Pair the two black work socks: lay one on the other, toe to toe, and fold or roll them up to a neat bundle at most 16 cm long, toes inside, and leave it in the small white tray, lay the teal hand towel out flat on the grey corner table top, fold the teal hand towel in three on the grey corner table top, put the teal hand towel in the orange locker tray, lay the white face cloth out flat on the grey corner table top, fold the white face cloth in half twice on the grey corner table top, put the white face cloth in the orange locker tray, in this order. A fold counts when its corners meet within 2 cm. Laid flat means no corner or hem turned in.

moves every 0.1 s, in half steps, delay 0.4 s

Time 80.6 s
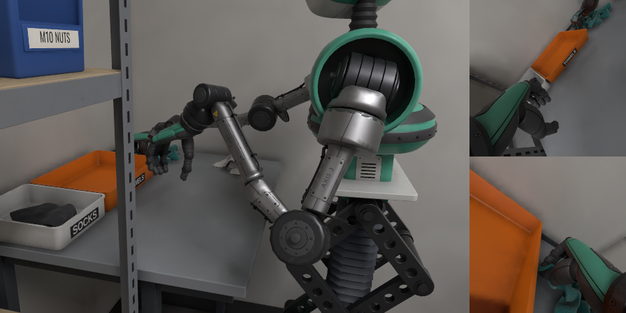C517 R412611593469594512412467534001t515536625i520551626m504554626r487550623l472549609e528556556 L468577464495600503584505446044t515483624i521423625m504423625r488423622l472421609e533582398

R504494502
R506470504
R506446506
R506434504t505540479
R508430504
R514434505i498477489m500486493
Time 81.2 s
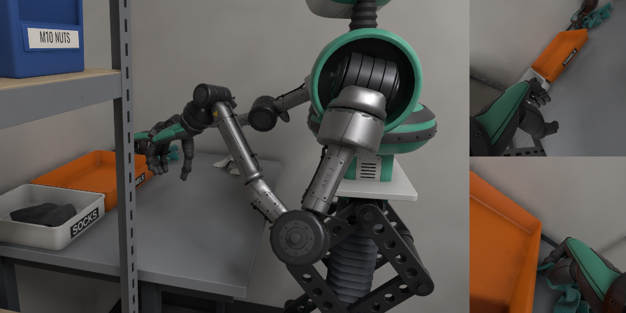C517 R413608593470595512412468534000t515537625i520551626m504553626r488546620l472549609e529558556 L468577464496600503584505446044t515483624i521423625m504423625r488423622l472421609e533582398

R522428503500498500500t505541479
R538422504498492498500t505540478m502486493
R552416504498488498500t505541478
R560416505498488498500
R562418503498488498500
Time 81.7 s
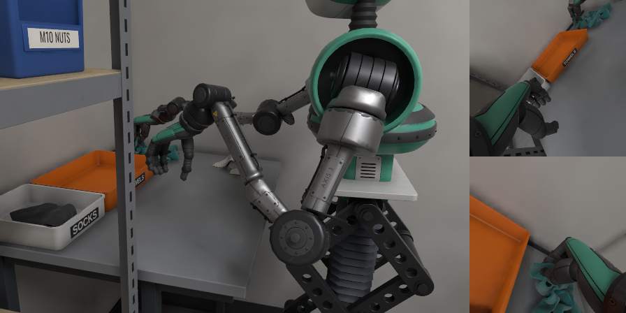C517 R416591594470595512412468534000t516538625i521551626m501551626r489544619l472549609e534561560 L468577464495600503584505446044t515483624i521423625m504423625r488423622l472421609e533582398

R562418503498486498500
R550436502498488498500
R526468501
hold
hold
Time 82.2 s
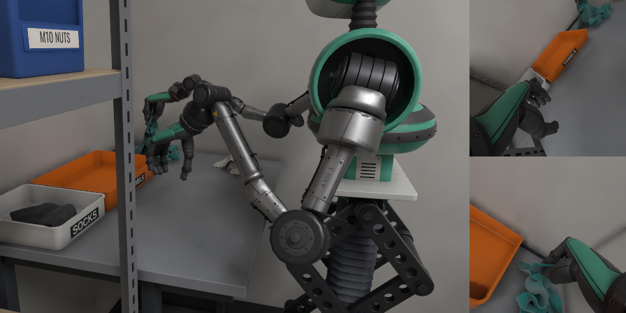C517 R430571594470595508408469524000t517539625i522551626m505551626r489544619l472549609e544564569 L468577464496600503584505446044t515483624i521423625m504423625r488423622l472421609e533582398

R500498500
hold
hold
hold
R500500500
